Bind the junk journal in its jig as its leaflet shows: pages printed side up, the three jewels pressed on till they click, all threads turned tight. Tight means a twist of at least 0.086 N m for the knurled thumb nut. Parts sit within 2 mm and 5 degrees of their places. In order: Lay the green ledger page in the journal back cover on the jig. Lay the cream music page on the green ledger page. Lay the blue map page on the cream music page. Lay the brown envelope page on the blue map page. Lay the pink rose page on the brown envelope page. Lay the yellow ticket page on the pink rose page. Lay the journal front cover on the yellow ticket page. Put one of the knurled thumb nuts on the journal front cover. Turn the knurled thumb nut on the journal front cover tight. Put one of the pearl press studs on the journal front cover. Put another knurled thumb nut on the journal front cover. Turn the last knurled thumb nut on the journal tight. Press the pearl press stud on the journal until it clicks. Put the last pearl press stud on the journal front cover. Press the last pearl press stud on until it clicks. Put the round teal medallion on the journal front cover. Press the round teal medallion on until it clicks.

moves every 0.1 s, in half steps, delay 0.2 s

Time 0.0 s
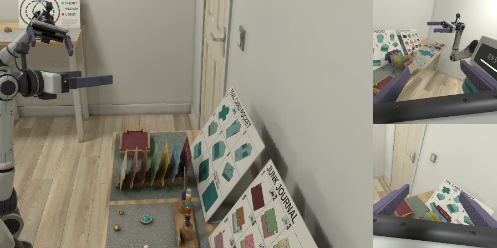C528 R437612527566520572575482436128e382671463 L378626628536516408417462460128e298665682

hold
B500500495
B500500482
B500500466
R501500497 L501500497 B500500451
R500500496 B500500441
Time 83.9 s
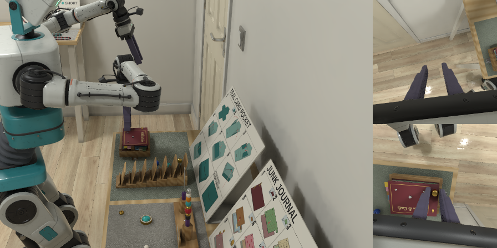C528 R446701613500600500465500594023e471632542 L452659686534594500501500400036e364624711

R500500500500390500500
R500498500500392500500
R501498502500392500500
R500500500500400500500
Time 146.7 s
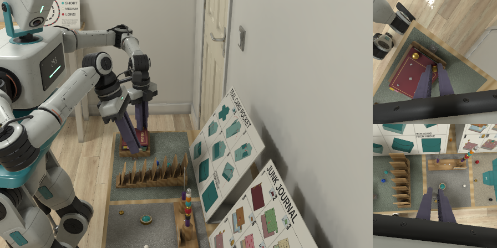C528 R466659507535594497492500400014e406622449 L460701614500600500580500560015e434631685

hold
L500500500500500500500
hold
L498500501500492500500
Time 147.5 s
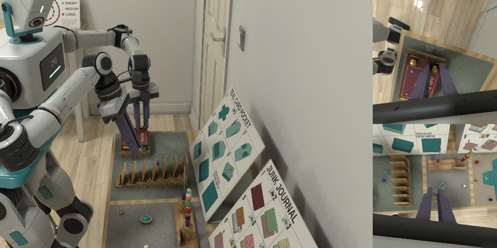C528 R466659507535594497492500400014e406622449 L460701614500600500576500564023e434631685

L502500499500398500500
L500500500500398500500
L498500501500398500500
L500500500500398500500
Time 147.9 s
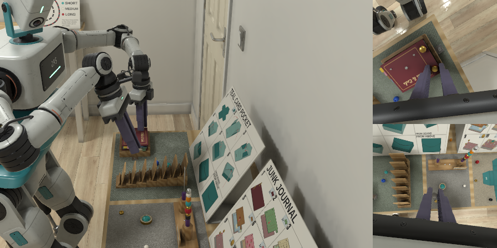C528 R466659507535594497492500400014e406622449 L460701614500600500509500600023e434632684

L500500500500398500500
L500500500500398500500
L500500500499398498500
L500500500499398498500
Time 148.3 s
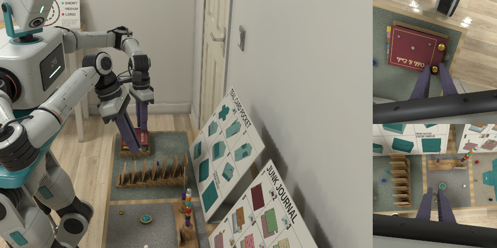C528 R466659507535594497492500400014e406622449 L460701614500600501436500577023e434633684

L500500500498398501500
L500500500498398501500e498502501
L500500500500398500500
L500500500500398500500
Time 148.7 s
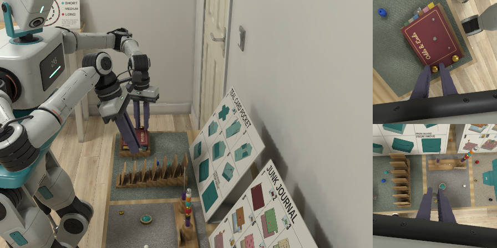C528 R466659507535594497492500400014e406622449 L460701614500600500400500508023e433635685

L500500500500398500500
L500500500500404500500
L500500500500440500500
hold
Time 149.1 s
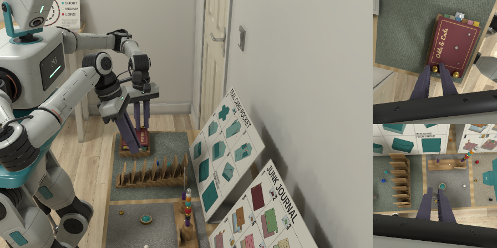C528 R466659507535594497492500400014e406622449 L460701614500600500429500429023e433636684

hold
L500500500500500500477
hold
hold
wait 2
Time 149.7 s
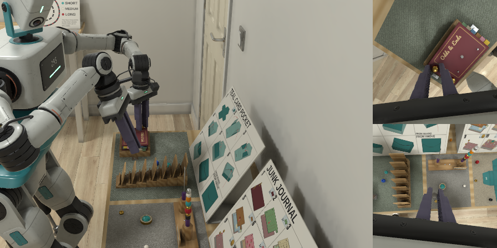C528 R466659507535594497492500400014e406622449 L460701614500600500436500423023e433637684

hold
hold
hold
L500500500500544500500
L500500500500588500500
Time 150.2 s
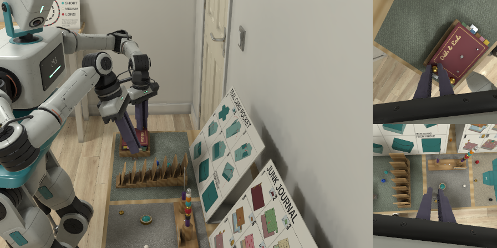C528 R466659507535594497492500400014e406622449 L460701614500600500432500427014e433637684

L500500500500602500500e503486501
L500500500500602500500
L500500500499602498500
L500500500499602498500
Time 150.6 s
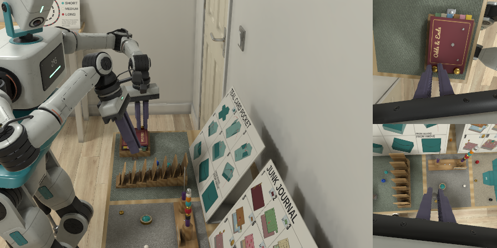C528 R466659507535594497492500400014e406622449 L460701614500600500401500485014e434635684

L500500500500602500500
L500500500502602499500
L500500500502602499500
L500500500500602500500
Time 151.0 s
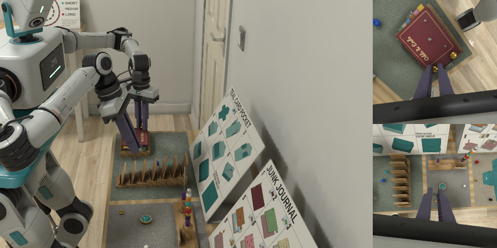C528 R466659507535594497492500400014e406622449 L460701614500600500420500560014e434634685

L500500500500602500500
L500500500500604500500e502490499
L500500500500604500500
L500500500500602500500
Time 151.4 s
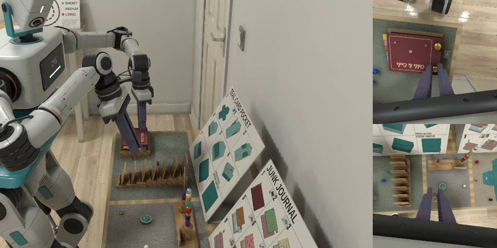C528 R466659507535594497492500400014e406622449 L460701614500600500486500599014e434632685

L500500500500604500500
L500500500502598499500
L500500500502560499500
L500500500500520500500
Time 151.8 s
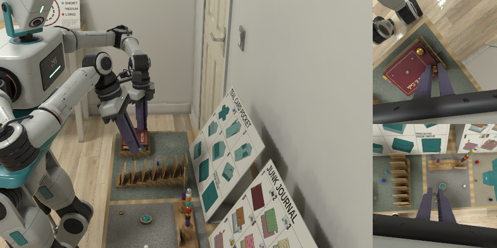C528 R466659507535594497492500400014e406622449 L460701614500600500558500581015e434631685

hold
hold
L500500500500544500500
L500500500500580500500e502490499
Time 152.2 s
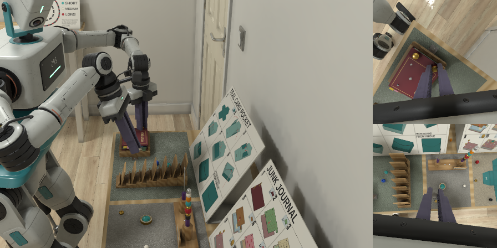C528 R466659507535594497492500400014e406622449 L460701614500600500565500576014e434631685

L500500500500558500500
hold
L500500500500504500500
hold
